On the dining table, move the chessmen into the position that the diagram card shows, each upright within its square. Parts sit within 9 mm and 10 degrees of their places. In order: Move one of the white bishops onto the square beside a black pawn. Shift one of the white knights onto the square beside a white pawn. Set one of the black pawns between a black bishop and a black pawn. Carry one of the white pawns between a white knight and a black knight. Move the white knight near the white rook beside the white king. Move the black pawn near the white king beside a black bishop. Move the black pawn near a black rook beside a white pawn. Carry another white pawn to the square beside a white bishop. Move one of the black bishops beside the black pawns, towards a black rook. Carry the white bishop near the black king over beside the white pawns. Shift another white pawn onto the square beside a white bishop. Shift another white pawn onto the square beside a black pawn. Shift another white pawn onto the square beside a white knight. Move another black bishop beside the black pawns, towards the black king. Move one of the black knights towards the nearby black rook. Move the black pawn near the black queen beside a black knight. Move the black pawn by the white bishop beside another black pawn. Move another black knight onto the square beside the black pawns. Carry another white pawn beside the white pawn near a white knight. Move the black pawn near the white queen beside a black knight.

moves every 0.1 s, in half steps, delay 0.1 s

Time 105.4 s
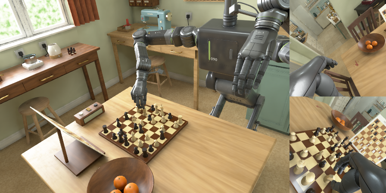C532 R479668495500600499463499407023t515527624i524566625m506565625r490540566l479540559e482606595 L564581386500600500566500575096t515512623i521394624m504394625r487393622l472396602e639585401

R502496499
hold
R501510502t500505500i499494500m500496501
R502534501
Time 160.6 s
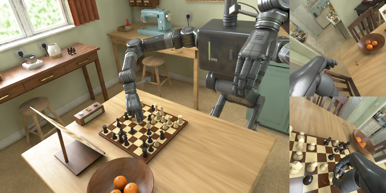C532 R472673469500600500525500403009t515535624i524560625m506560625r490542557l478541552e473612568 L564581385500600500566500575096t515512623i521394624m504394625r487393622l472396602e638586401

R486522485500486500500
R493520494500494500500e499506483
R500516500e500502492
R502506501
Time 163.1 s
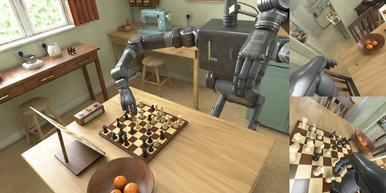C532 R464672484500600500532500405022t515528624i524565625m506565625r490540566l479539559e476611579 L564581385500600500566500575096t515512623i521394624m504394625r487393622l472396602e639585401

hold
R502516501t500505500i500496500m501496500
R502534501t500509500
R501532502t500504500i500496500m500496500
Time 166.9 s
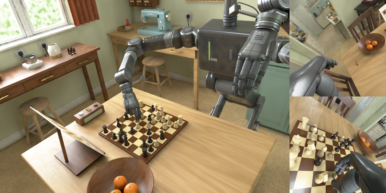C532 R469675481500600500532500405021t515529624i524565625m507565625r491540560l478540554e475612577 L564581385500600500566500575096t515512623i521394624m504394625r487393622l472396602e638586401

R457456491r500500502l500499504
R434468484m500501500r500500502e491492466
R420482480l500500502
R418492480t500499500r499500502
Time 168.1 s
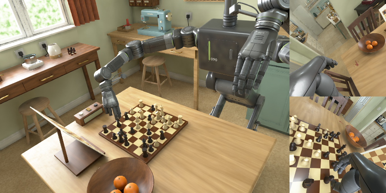C532 R444667475500600500532500405023t515528624i524566625m507566625r490540566l478539559e473612563 L564581385500600500566500575096t515512623i521394624m504394625r487393622l472396602e639585401

R502542501500502500500t500509500i500490500m500490500
R501538502t501503500i500499500m500499500r500500499
R501516502i500499500m500499500r499500500
R501504502t500501500i499498500m500499500
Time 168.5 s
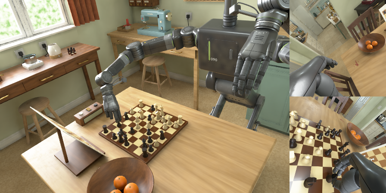C532 R444674475500600500531500405014t515532624i524561625m507561625r490540566l478539559e473614562 L564581385500600500566500575096t515512623i521394624m504394625r487393622l472396602e639585401

R502498501t500506499i499494499m499495499r500500499l500500499
R502490501t501510497i499493498m499494498r500500497l501500497
R502480499t501511497
R507460490500498500500t501511497i499494498m500495498r500500497l501501497e496480493
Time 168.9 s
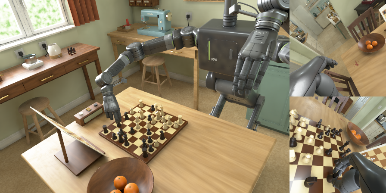C532 R444673475500600500531500405010t515534624i524559625m506558625r490540564l479539557e473614562 L564581385500600500566500575096t515512623i521394624m504394625r487393622l472396602e639585401

R512444481500494500500t501510497r500500497l501501498
R511456484l500500498
R506480493r500500497l500500498
hold
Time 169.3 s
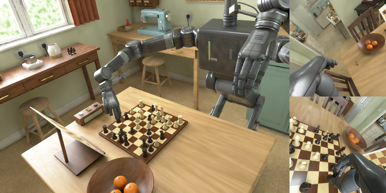C532 R445665472500600500534500406009t515534624i524559625m506558625r490540561l479540555e473611561 L564581385500600500566500575096t515512623i521394624m504394625r487393622l472396602e639585401

Rr500501497l500501498
hold
R507490492500498500500
R516474475500494500500r500501498l500501499
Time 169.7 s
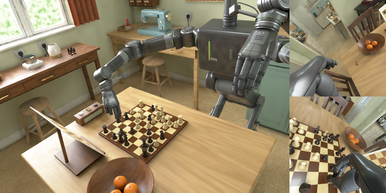C532 R445665472500600500534500406009t515534624i524559625m506558625r490541558l478541552e472611560 L564581385500600500566500575096t515512623i521394624m504394625r487393622l472396602e639585401

R530464448500490500500
R543468425500484500500
R547498418500482500500r500502499l500500499
R542536429499484502500e508516431
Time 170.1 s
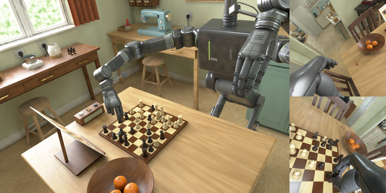C532 R452660461501600500542500409009t515534624i524559625m506558625r490542556l478542551e473610548 L564581385500600500566500575096t515512623i521394624m504394625r487393622l472396602e639585401

R529562452499490502500e509524448
R515562477500494500500
R506546495
R504528501
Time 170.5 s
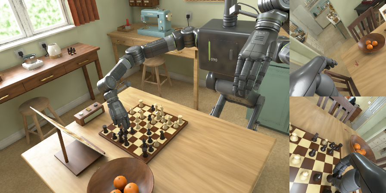C532 R456670452500600501548500412009t515534624i524559625m506558625r490543556l478542551e474614541 L564581385500600500566500575096t515512623i521394624m504394625r487393622l472396602e639586401

R499512502
hold
hold
hold
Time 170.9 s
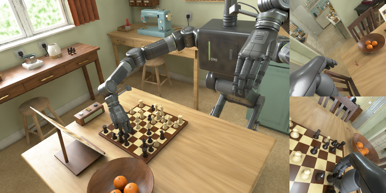C532 R457674452500600500548500412009t515534624i524559625m506558625r490543556l478542551e475616541 L564581385500600500566500575096t515512623i521394624m504394625r487393622l472396602e639585401

Rt500505498i499497499m500498499
R501496502t500499500i500499500m500499500
Ri500501500m500501500
Rt500499500i500502500m500502500
Rt500499500i500503500m500503500
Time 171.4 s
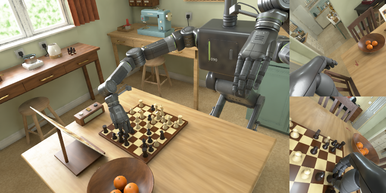C532 R457674452500600500548500412011t515532624i524559626m506559625r490543556l478542551e475616541 L564581385500600500566500575096t515512623i521394624m504394625r487393622l472396602e639586401

R502494501t500498500i500503500m500503500
R502488501t500496500i500504500m500504500
R501478502t500497500i500504500m500504500r500499502l500499501
R501464511r500498506l501498505
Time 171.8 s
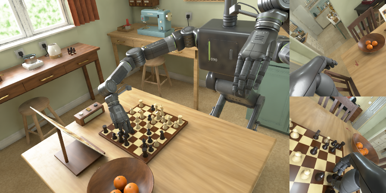C532 R457673452500600500548500412017t515530624i524563625m506562625r490543556l478542551e475616541 L564581385500600500566500575096t515512623i521394624m504394625r487393622l472396602e639586401

R499452523r500498504l501499504
R498456549t500499500r500499507l501499506
R496470576r500499505
R495490593m500501500l500499504e495488588
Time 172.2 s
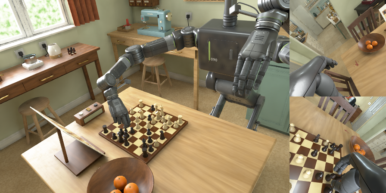C532 R456665459500600500548500412022t515528624i524566625m506565625r490541563l479539557e473612551 L564581385500600500566500575096t515512623i521394624m504394625r487393622l472396602e639585401

R497506595r500500502l500500502
R497514595
R495514593
R497510580500500500500
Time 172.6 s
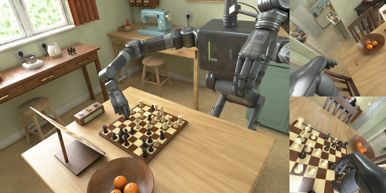C532 R455666478500600500548500412023t515528624i524566625m506566625r490541566l478539559e473611569 L564581385500600500566500575096t515512623i521394624m504394625r487393622l472396602e639586401

R498508564
R500504535
hold
R502498501
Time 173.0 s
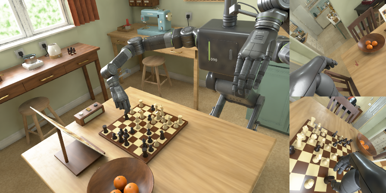C532 R454668489500600500548500412023t515528624i524566625m506566625r490541566l478539559e475611576 L564581386500600500566500575096t515512623i521394624m504394625r487393622l472396602e638586401

hold
hold
R502520501t500504500i500495500m500496500
R502542501
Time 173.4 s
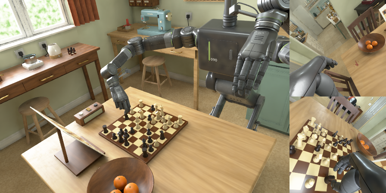C532 R454668489500600500548500412023t515528624i524566625m506566625r490541566l478539559e475611576 L564581385500600500566500575096t515512623i521394624m504394625r487393622l472396602e638586401

R502540501i500494500m500496500
R502518501t500503500i500494499m500496500
Rt500503501i500494500m500496501
Rt500503500i500495500m500496500
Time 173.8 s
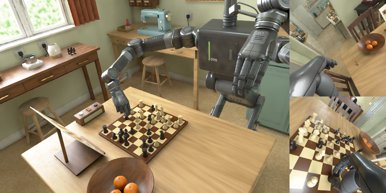C532 R454675489500600500548500412012t515533624i524558625m506561625r490541566l478539559e475613575 L564581385500600500566500575096t515512623i521394624m504394625r487393622l472396602e638586401

Rt500504500i500495500m500495500
R502496501t500501500i500497500m500494500
R502490501t500503499i499498499m500499499
R502482501t501508497i499497498m500499498r500500499l500500499
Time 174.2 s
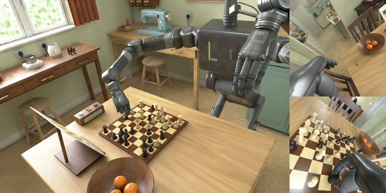C532 R454675489500600500548500412008t515533625i525554626m506557626r490541566l478539559e475613575 L564581385500600500566500575096t515512623i521394624m504394625r487393622l472396602e638586401

R502470501t501513496i498496498m500498497r500500497l501500497
R502464501t501513496i499495498m500495498e498482501
R502472501t501511497i498494498r500500497l501501497
Rr500500497l501500498
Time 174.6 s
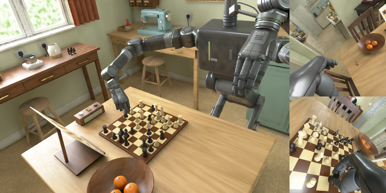C532 R454669489500600500548500412006t515535624i524555625m507557625r490541563l479539557e475610576 L564581385500600500566500575096t515512623i521394624m504394625r487393622l472396602e638586401

Rl500500498
Rr500500497l500500498
hold
R492500493500504500500r499500497l500501498
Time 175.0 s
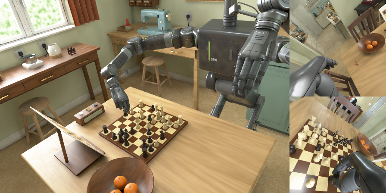C532 R454669489500600500548500412006t515535624i523555625m507557625r491541560l479540554e475610576 L564581385500600500566500575096t515512623i521394624m504394625r487393622l472396602e638586401

R476502482500510500500
R459506469500518500500
R447508459500522500500r500501499l500501499
R451514462499520502500
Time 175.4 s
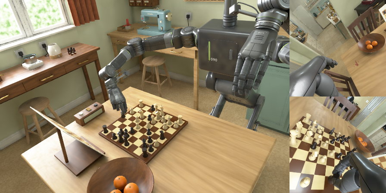C532 R448670484500600500540500408006t515535624i523555625m507557625r490541558l478541552e474612569 L564581385500600500566500575096t515512623i521394624m504394625r487393622l472396602e638586401

R466520473499514502500
R485522487i499494498r500501499l500501499
R495516496
hold
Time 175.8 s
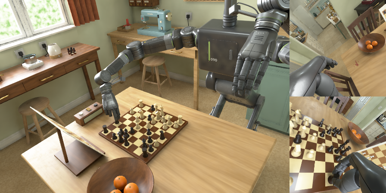C532 R442675479500600500532500405006t515535624i523555626m507557625r490542557l478542551e473615564 L564581385500600500566500575096t515512623i521394624m504394625r487393622l472396602e639586401

R501500502
hold
R502500501500502500500
hold
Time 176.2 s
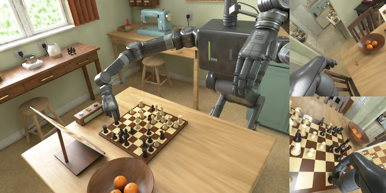C532 R442675480500600500532500405006t515535624i523555626m507557625r490542556l478542551e473615564 L564581385500600500566500575096t515512623i521394624m504394625r487393622l472396602e639586401

hold
R502498501t501508497i499496498m499496498r500501500
Rt500503499i500499499m500499499
Rt500499500i500501500m500501500r500499500
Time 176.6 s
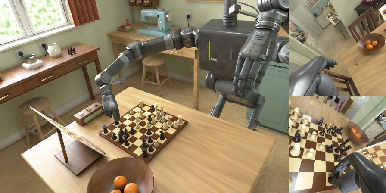C532 R442675479500600500531500405006t515535624i523555625m506557625r490543556l478542551e473615564 L564581385500600500566500575096t515512623i521394624m504394625r487393622l472396602e638586401

R502496501t500499500i500501500m500502500r500499500
Rt500498500i500502500m500502500
R502494501t500498500i500503500m500503500
R502488501t500495500i500507500m500506500r500500501l500499501
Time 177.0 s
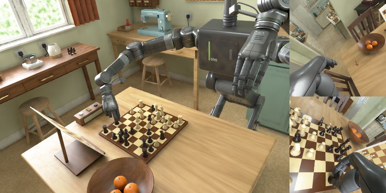C532 R442675479500600500532500405010t515533624i524556625m506559625r490542556l478542551e473615564 L564581385500600500566500575096t515512623i521394624m504394625r487393622l472396602e638586401

R502476501i500509500m500506500r500498503l500500503
R501456496r500499506l500499504
R502444486500506500500l501498506
R502460452500516500500r500500503e495480469
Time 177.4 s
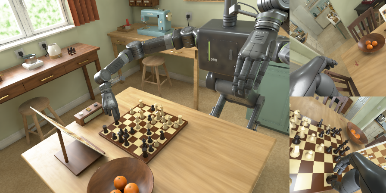C532 R441669479500600500531500405022t514528624i524565625m506565625r490540561l478541554e473612565 L564581385500600500566500575096t515512623i521394624m504394625r487393622l472396602e639586401

R501490419500528500500r500500502l500500502
R499512399500534500500r500500502l500500502
R499524399500536500500r500500502
R499524412499532502500r500500502
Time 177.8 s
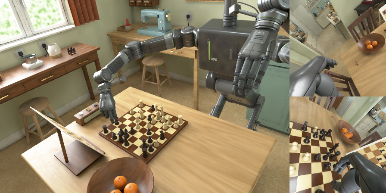C532 R441667465500600500515500401023t515528624i524566625m506565625r490540563l478540558e472611556 L564581385500600500566500575096t515512623i521394624m504394625r487393622l472396602e639585401

R499518433499524502500r500500502l501499501
R501510463499514502500
hold
hold
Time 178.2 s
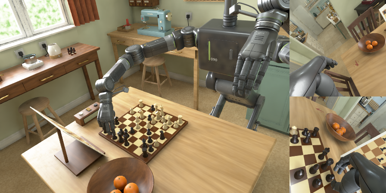C532 R441671451500600500498500400023t515528624i524566625m506566625r490540566l479539560e474613544 L564581385500600500566500575096t515512623i521394624m504394625r487393622l472396602e639585401

R501498502
hold
R502508501t500505500i500495500m500495500
R502526501i500490500
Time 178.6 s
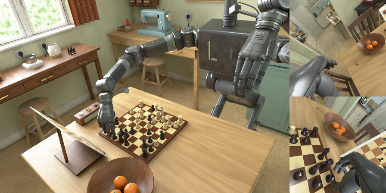C532 R441672451500600500498500400023t515528624i524566625m506566625r490540566l479539560e474613544 L564581385500600500566500575096t515512623i521394624m504394625r487393622l472396602e639585401

R502532501i500495500m500495500
R502522501t500504500i500495500m500495500
R501508502t500501500i500499500m499500500
R501502502t501505498i499497499m500499499r500500499l500500499
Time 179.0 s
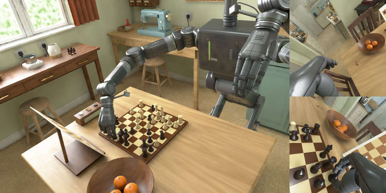C532 R441677451500600500498500400012t515532625i524559626m506559625r490540566l479539560e474616543 L564581385500600500566500575096t515512623i521394624m504394625r487393622l472396602e639585401

R501494502t501509497i499495498m500497498r500500497l500500497
R502486501t501507498i499496499m500497499l501500497e498488499
R502466507r500500497
R506440516i499496499r500500497l501501497
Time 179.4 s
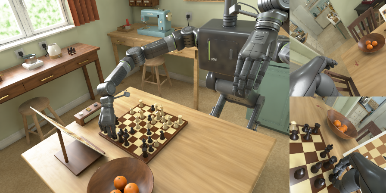C532 R441677451500600500498500400010t515534624i524558625m506559625r490540564l479539557e474615543 L564581385500600500566500575096t515512623i521394624m504394625r487393622l472396602e639585401

R508438521
R507462512r500500497l500500498
Rr500500497l500500498
hold
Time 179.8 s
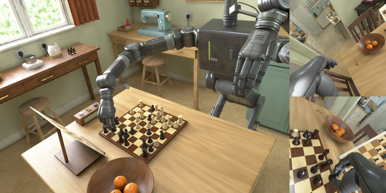C532 R442667454500600500498500400010t515534624i523558626m506559625r491540560l479540554e473610548 L564581386500600500566500575096t515512623i521394624m504394625r487393622l472396602e639585401

hold
R508496521r499501499l500501499
R518496545
R524496568
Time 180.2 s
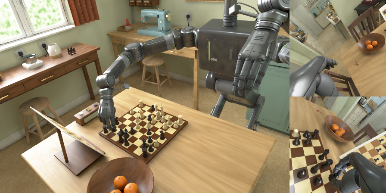C532 R442667454500600500498500400010t515534624i523558626m506559625r490540558l479540553e473610549 L564581385500600500566500575096t515512623i521394624m504394625r487393622l472396602e639586401

R526502573r500501499l500501499e501490575
R524520568
R521538554r500501499
R515546534501500498500t500506498i499495498r500501499
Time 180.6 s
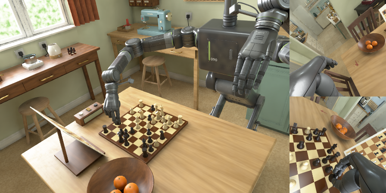C532 R447670470500600500498500400010t515534624i523558626m506559625r490541557l478542552e473609567 L564581386500600500566500575096t515512623i521394624m504394625r487393622l472396602e639586401

R506540516
R501526502
R502514501
hold
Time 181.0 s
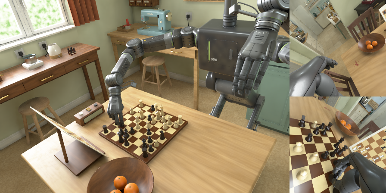C532 R448677473500600500498500400010t514533624i523557625m506559625r490542556l478542551e473612568 L564581385500600500566500575096t515512623i521394624m504394625r487393622l472396602e639586401

hold
hold
hold
Rt501503499i500498499m500499499
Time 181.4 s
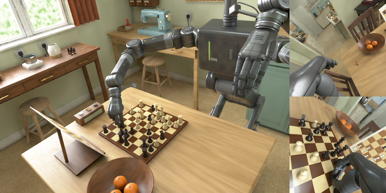C532 R449677473500600500498500400010t514533624i523557625m506559625r490542556l478542551e473612568 L564581385500600500566500575096t515512623i521394624m504394625r487393622l472396602e639586401

Rt500501500i500500501m500500501
R502496501t500499500i500501500m500501500
Rt500498500i500502500m500502500
Rt500498500i500502500m500503500
R502494501t500497500i500503500m500503500
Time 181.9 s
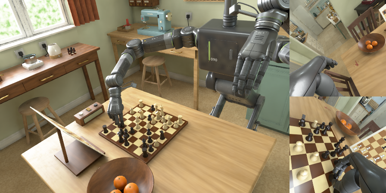C532 R449677473500600500498500400015t514531624i524560625m506561625r490542556l478542551e473612568 L564581385500600500566500575096t515512623i521394624m504394625r487393622l472396602e639586401

R502488501i500505500m500504500r500499502l500499501
R504478501t501498500i500505500r500499504l500498504
R517466505500506500500l500499503
R536458511500514500500i500502500m500501500r500499506l501498503
